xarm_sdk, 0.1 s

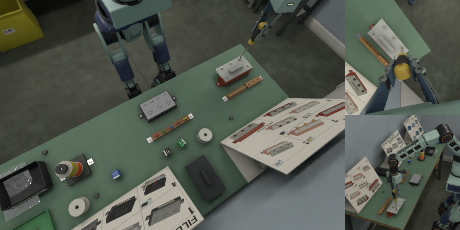R 423 375 213, -1 1 -100, -91 42 1, 31. Base. Camera 681 -218 701, -26 21 -94, 52 85 5
arm.set_servo_cartesian([422.6, 374.9, 212.9, 179.5, 0.2, -115.1])
arm.set_gripper_position(188)
base.move(0.0, 0.0, 0.0)

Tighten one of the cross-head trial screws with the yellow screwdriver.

arm.set_servo_cartesian([423.5, 373.8, 209.9, 180.0, 0.0, -139.1])
arm.set_gripper_position(152)
base.move(0.1, 0.0, 0.0)
